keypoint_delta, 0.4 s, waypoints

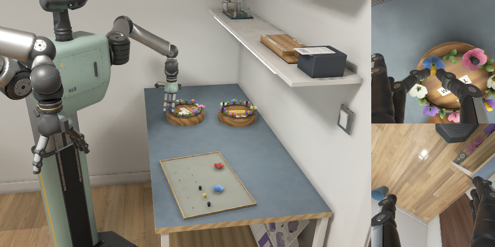R -360 551 896, 0 100 0, 60 0 80, 126, tips 0 -75 145, 23 74 147, 0 74 147, -23 74 147. L -83 844 1923, -1 100 -4, 18 4 98, 7, tips 0 13 144, 23 -87 141, 0 -12 146, -23 -79 145. Base. Camera 944, 0 45 89, 100 1 0

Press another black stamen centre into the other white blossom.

R500500500500500500500500500 L499502499499500493502500507t500493497i500499499m500511495 B500500500
